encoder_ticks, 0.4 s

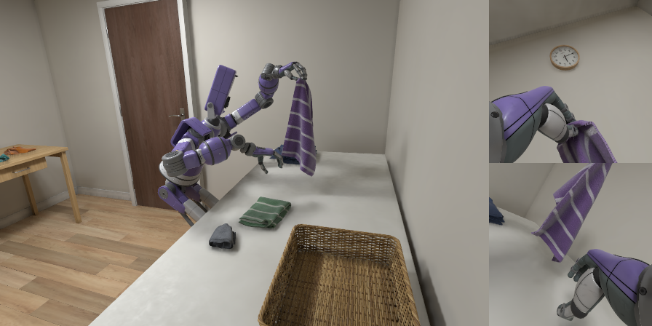R joints 88 79 -44 128 68 -46 26, 525 -218 937, 33 17 -93, 82 43 37, 55, tips 15 12 125, 21 81 125, 4 82 125, -13 82 122. L joints 155 24 -70 83 54 -57 50, 630 -28 1340, 72 -32 -61, -56 25 -79, 1, tips 16 -38 124, 21 -53 126, 6 -54 127, -13 -47 122. Torso joints 289. Base. Camera 878 -1534 1393, -34 89 -30, 94 34 -5
3048,2944,1542,3504,2818,1525,2340,55,15,12,125,21,81,125,4,82,125,-13,82,122,3811,2315,1250,2993,2658,1401,2614,1,16,-38,124,21,-53,126,6,-54,127,-13,-47,122,289,0,0,2048

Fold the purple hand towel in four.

3048,2944,1543,3504,2817,1525,2341,55,15,11,125,21,82,125,4,82,125,-13,82,122,3811,2316,1251,2993,2658,1401,2614,0,21,-78,102,19,-27,113,5,-39,118,-13,-48,122,289,0,0,2048
